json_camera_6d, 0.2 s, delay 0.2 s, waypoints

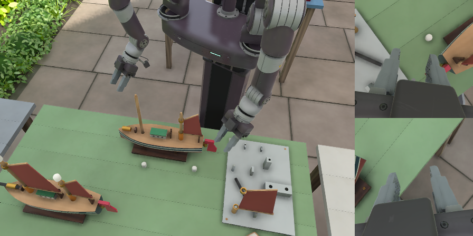R -263 -143 1197, -48 78 39, -61 -62 49, 47. L 164 92 988, -43 76 49, -57 -65 50, 41. Base. Camera 1028, 0 -61 -79
{"right": {"position": [-0.263, -0.143, 1.197], "rotation": [-0.627, 0.000, -0.779, -0.611, -0.621, 0.491], "gripper": 0.047}, "left": {"position": [0.164, 0.092, 0.988], "rotation": [-0.702, 0.065, -0.709, -0.570, -0.648, 0.505], "gripper": 0.041}, "base": [0.000, 0.000, 0.000]}

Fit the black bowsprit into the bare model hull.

{"right": {"position": [-0.262, -0.143, 1.197], "rotation": [-0.627, -0.001, -0.779, -0.611, -0.621, 0.492], "gripper": 0.047}, "left": {"position": [0.198, 0.152, 0.995], "rotation": [-0.424, 0.252, -0.870, -0.867, -0.392, 0.309], "gripper": 0.041}, "base": [0.000, 0.001, 0.000]}
